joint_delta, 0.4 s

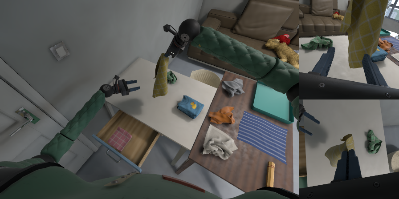R joints 66 38 -68 112 -120 74 -4, 791 -26 1239, 40 36 -84, 90 -34 28, 2. L joints 9 31 -21 98 103 -41 107, 756 161 1003, 48 -86 -15, -87 -48 -1, 55. Torso joints 937. Base. Head 6 53. Camera 138 8 1687, 59 6 -81, 10 -100 0

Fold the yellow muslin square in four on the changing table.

R500500500499500500500498 L513441492479483550491500 B500500500
